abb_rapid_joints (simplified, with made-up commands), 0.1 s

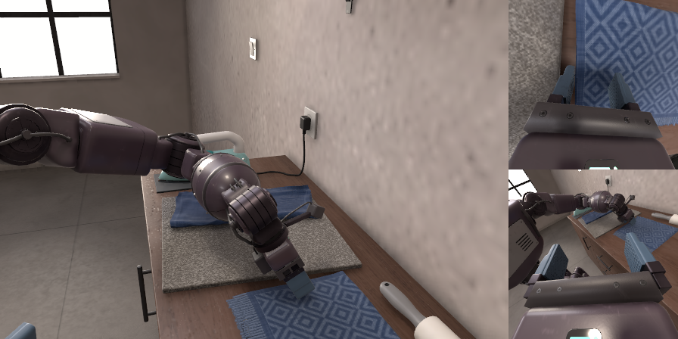R joints 53 37 -10 115 -60 68 -35, 537 -61 1164, -25 97 -7, 97 24 -8, 94. L joints 29 70 -17 113 -138 82 79, 611 441 898, 43 25 -87, 64 -76 10, 56. Torso joints 184. Camera 832 -159 1395, -43 81 -39, 88 47 1
T_ROB_R: MoveAbsJ [53.4,36.8,-10.5,115.1,-60.1,67.8,-34.6], v10, fine, tool0;
T_ROB_R: g_MoveTo 94.0;
T_ROB_L: MoveAbsJ [29.2,69.7,-17.1,113.4,-137.8,82.3,79.1], v10, fine, tool0;
T_ROB_L: g_MoveTo 56.2;
Set_torso [184.3];

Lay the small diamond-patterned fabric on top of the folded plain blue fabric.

T_ROB_L: MoveAbsJ [29.0,69.2,-17.5,113.1,-138.5,81.8,79.1], v40, fine, tool0;
